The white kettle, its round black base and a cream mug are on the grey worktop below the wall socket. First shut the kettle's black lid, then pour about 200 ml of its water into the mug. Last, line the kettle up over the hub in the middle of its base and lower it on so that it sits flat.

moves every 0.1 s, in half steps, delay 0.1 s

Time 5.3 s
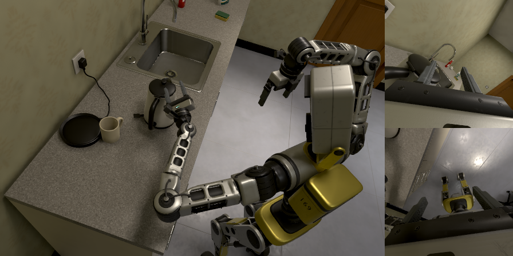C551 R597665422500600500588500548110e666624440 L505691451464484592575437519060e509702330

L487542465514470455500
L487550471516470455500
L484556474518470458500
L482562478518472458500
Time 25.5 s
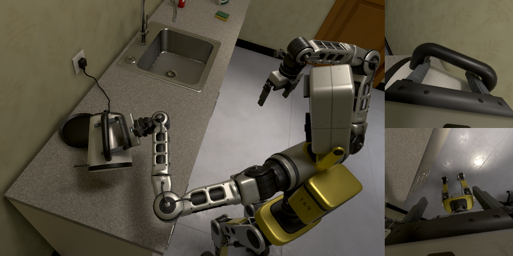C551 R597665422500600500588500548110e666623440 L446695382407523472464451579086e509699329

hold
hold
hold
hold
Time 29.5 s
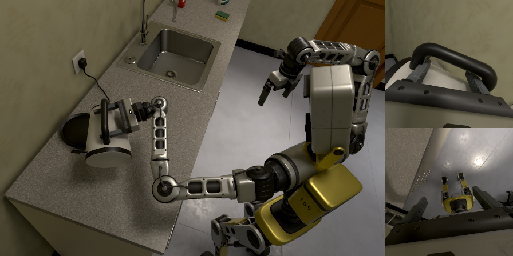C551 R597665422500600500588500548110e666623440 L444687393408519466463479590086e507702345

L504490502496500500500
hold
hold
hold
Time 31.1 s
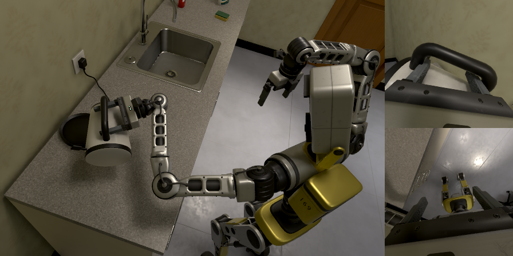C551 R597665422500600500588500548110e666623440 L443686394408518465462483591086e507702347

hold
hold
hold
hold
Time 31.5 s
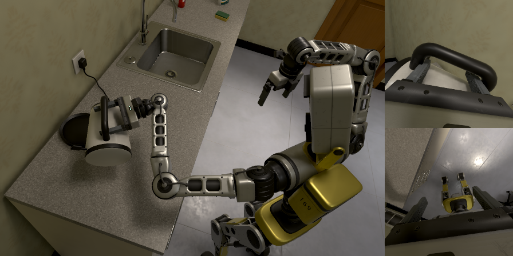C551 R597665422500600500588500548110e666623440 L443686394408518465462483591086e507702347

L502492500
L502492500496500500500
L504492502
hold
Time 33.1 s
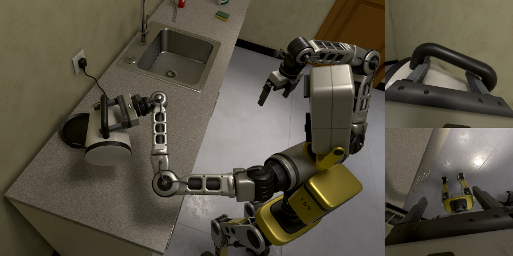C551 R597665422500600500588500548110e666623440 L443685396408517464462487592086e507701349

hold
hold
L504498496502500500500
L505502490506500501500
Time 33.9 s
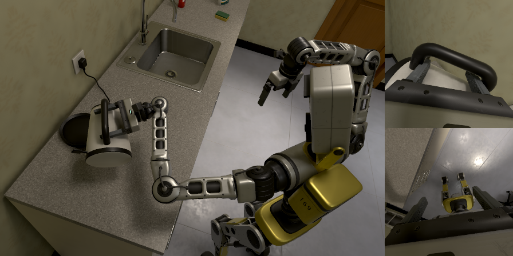C551 R597665422500600500588500548110e666623440 L444688392407519467463474589086e507702344

L509518467526498504500
L509514471524500506500
L506510476522500506500
L506508480520498504500
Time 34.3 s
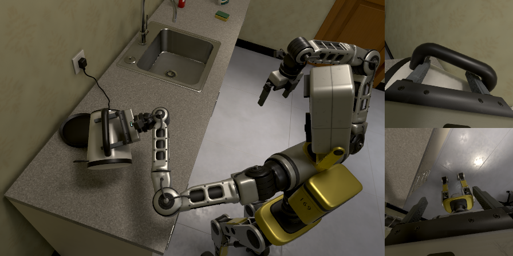C551 R597665422500600500588500548110e666623440 L445694384406522472465453581086e509701331

L506506482518498504500
L503506484518498504500
L497506486522498504500
L491506489526500506500
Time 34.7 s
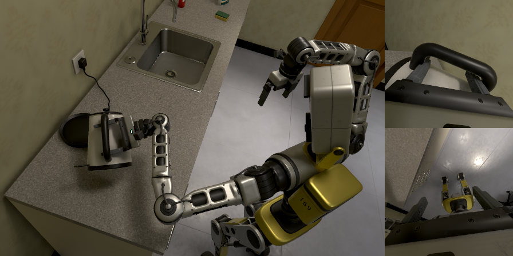C551 R597665422500600500588500548110e666623440 L446696381406523474465441573086e509699327

L483508492528500507500
L474508494529498507500
L464510497531498507500
L456512502533500507500e500496498
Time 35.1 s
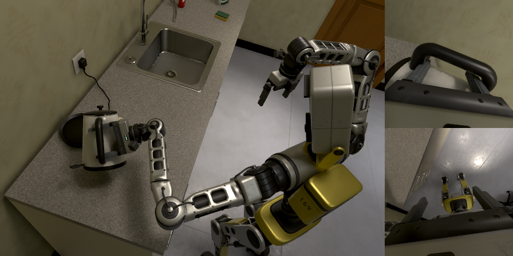C551 R597665422500600500588500548110e666623440 L440699380405523479469425558086e510696322

L449514503533500507500
L445516503533502507500
L441518507536504505500
L439516506536504505500
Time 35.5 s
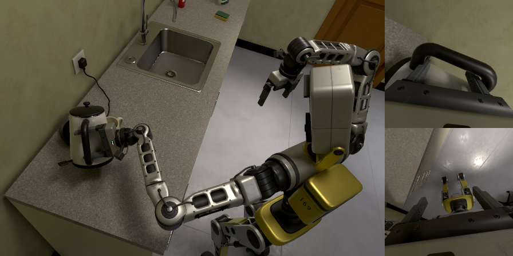C551 R597665422500600500588500548110e666623440 L428704381404523486474411537086e510697323

L443518511536504505500
L448520515535506507500
L454520520535508507500
L462518525534508505500
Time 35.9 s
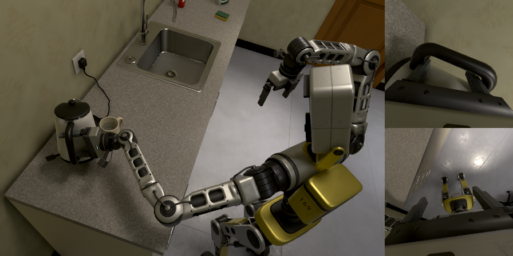C551 R597665422500600500588500548110e666623440 L413711384402520496480403511086e510705328

L471516535530508503500
L480514542524508502500
L488512547518506502500
L491508549514504501500
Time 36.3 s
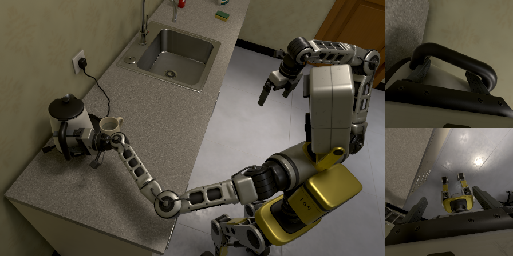C551 R597665422500600500588500548110e666623440 L407716392402518504482402497086e510711337

L496504548
L498500540
L501496528
L502494518
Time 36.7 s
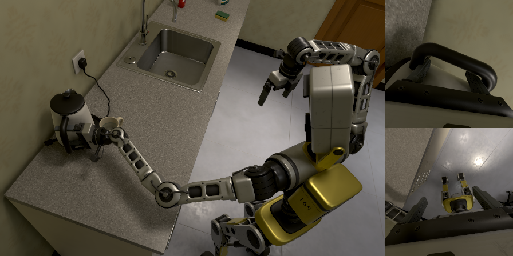C551 R597665422500600500588500548110e666623440 L406719400402518504482402495086e511714347

L503494510
hold
L504492502506500501500
hold
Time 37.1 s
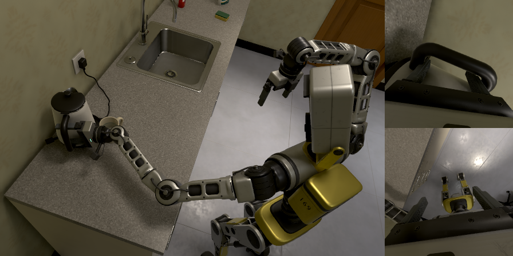C551 R597665422500600500588500548110e666623440 L406719402402518505482402495086e511714348

hold
hold
hold
hold
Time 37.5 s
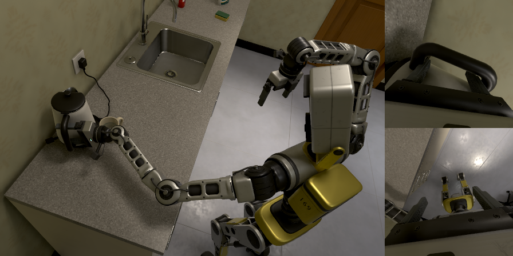C551 R597665422500600500588500548110e666623440 L406719402402518505481402495086e511714348

hold
hold
hold
hold
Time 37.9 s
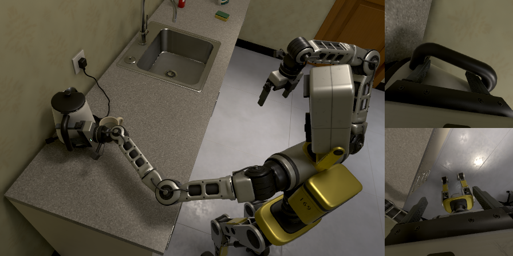C551 R597665422500600500588500548110e666623440 L406719402402518505481402495086e511714348

hold
hold
hold
hold
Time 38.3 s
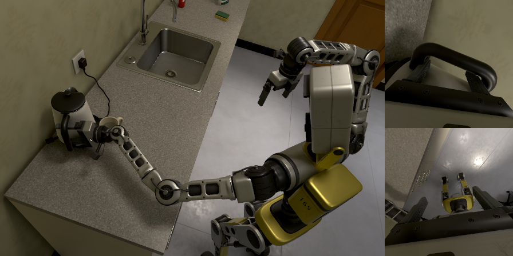C551 R597665422500600500588500548110e666623440 L406719402402518505481402495086e511714348

hold
hold
hold
hold
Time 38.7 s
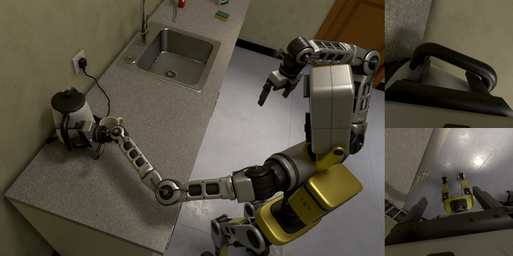C551 R597665422500600500588500548110e666623440 L406719402402518505482402495086e511714348

hold
hold
hold
hold
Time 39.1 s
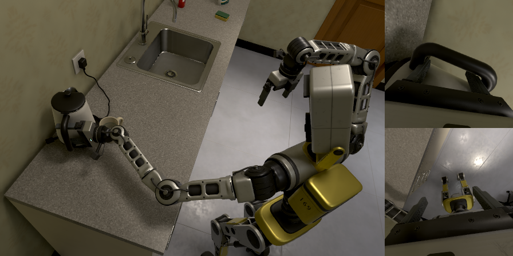C551 R597665422500600500588500548110e666623440 L406719402402518505482402495086e511714348

hold
hold
hold
hold
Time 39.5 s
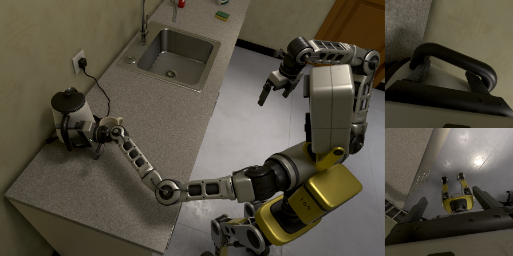C551 R597665422500600500588500548110e666623440 L406719402402518505482402495086e511714348

hold
hold
hold
hold
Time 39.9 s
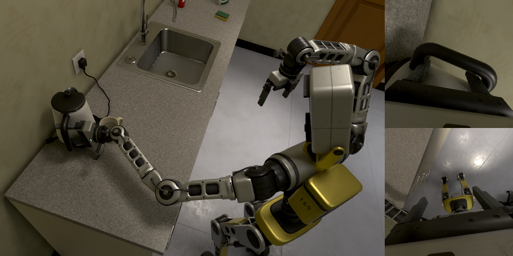C551 R597665422500600500588500548110e666623440 L406719402402518505482402495086e511714348

hold
hold
hold
hold
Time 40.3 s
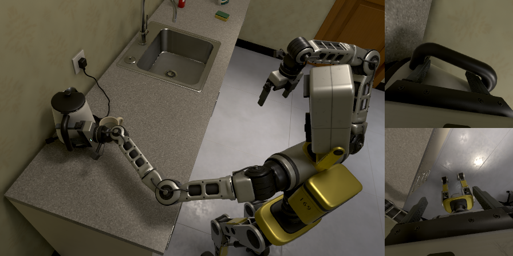C551 R597665422500600500588500548110e666623440 L406719402402518505482402495086e511714348

hold
hold
hold
hold
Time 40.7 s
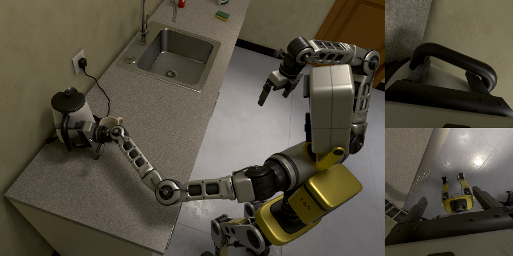C551 R597665422500600500588500548110e666623440 L406719402402518505482402495086e511714348

hold
hold
hold
hold
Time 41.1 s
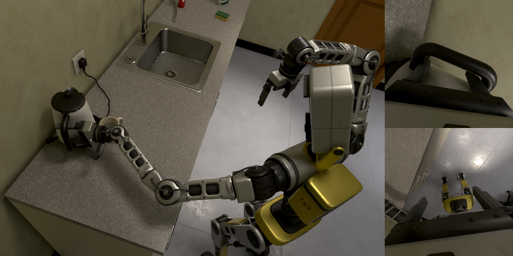C551 R597665422500600500588500548110e666623440 L406719402402518505482402495086e511714348

hold
hold
hold
hold
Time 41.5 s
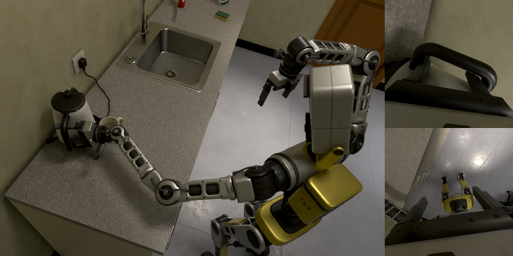C551 R597665422500600500588500548110e666623440 L406719402402518505482402495086e511714348

hold
hold
hold
hold
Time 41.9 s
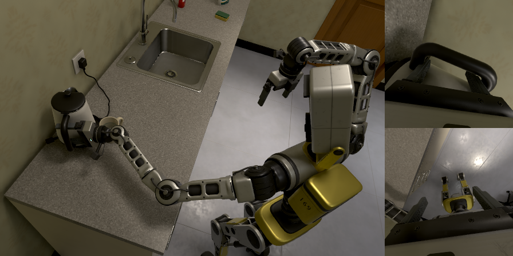C551 R597665422500600500588500548110e666623440 L406719402402518505482402495086e511714348

hold
hold
hold
hold
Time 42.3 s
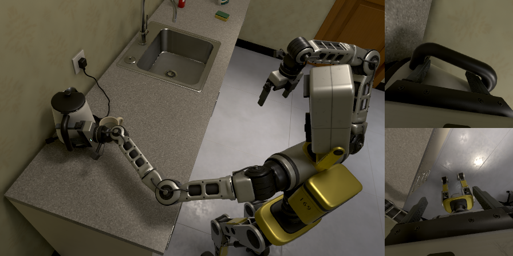C551 R597665422500600500588500548110e666623440 L406719402402518505482402495086e511714348

hold
hold
hold
hold
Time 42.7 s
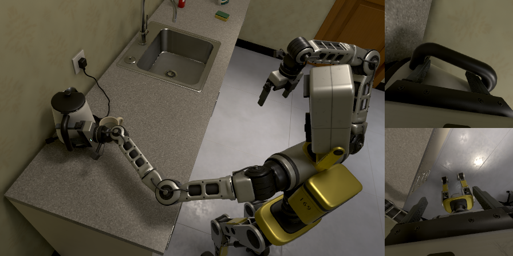C551 R597665422500600500588500548110e666623440 L406719402402518505482402495086e511714348

hold
hold
hold
hold
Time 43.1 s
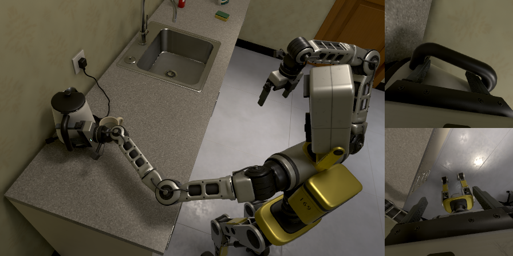C551 R597665422500600500588500548110e666623440 L406719402402518505482402495086e511714348

hold
hold
hold
hold
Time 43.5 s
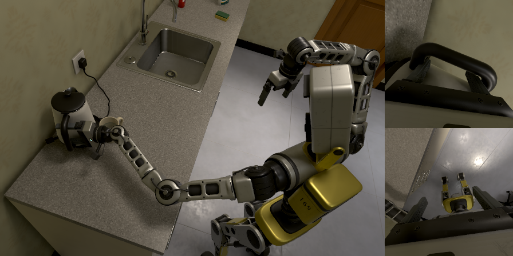C551 R597665422500600500588500548110e666623440 L406719402402518505482402495086e511714348

hold
hold
hold
hold
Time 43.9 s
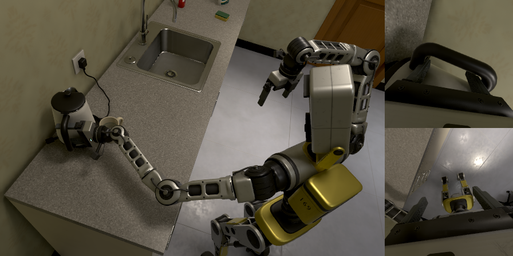C551 R597665422500600500588500548110e666623440 L406719402402518505482402495086e511714348

hold
hold
hold
hold
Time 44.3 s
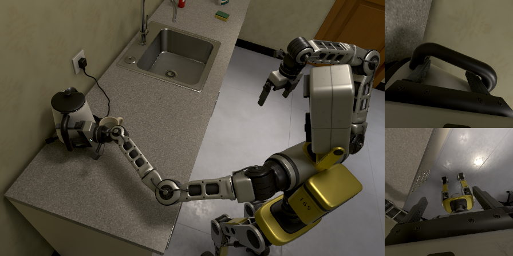C551 R597665422500600500588500548110e666623440 L406719402402518505482402495086e511714348

hold
hold
hold
hold
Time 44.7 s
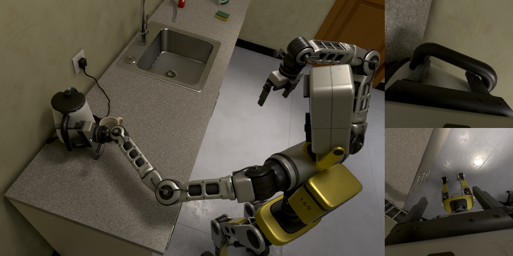C551 R597665422500600500588500548110e666623440 L406719402402518505482402495086e511714348

hold
hold
hold
hold
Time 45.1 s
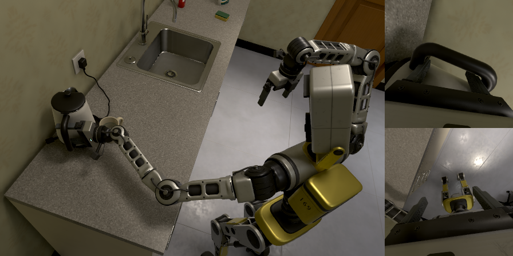C551 R597665422500600500588500548110e666623440 L406719402402518505482402495086e511714348

hold
hold
hold
hold
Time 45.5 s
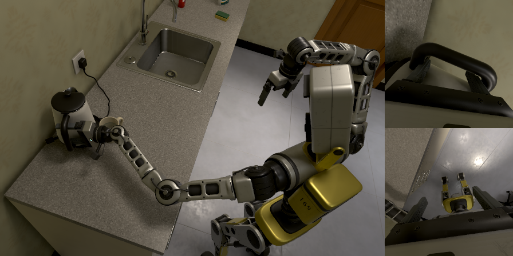C551 R597665422500600500588500548110e666623440 L406719402402518505482402495086e511714348

hold
hold
hold
hold
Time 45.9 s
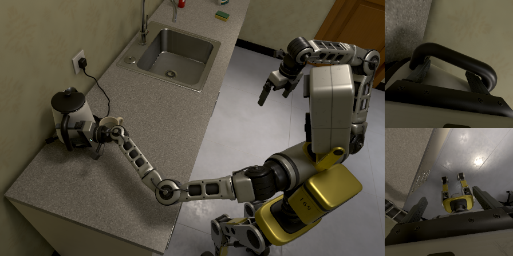C551 R597665422500600500588500548110e666623440 L406719402402518505482402495086e511714348

hold
hold
hold
hold
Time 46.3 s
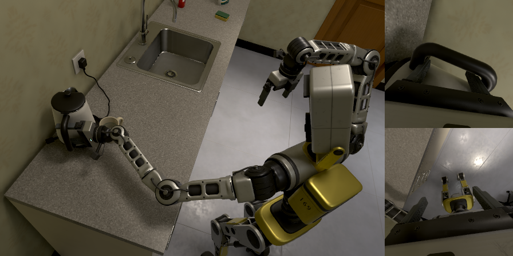C551 R597665422500600500588500548110e666623440 L406719402402518505482402495086e511714348

hold
hold
hold
hold
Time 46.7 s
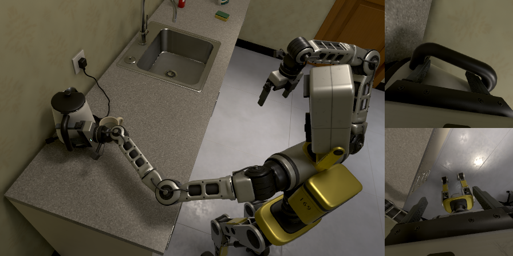C551 R597665422500600500588500548110e666623440 L406719402402518505482402495086e511714348

hold
hold
L503492506
L502492516
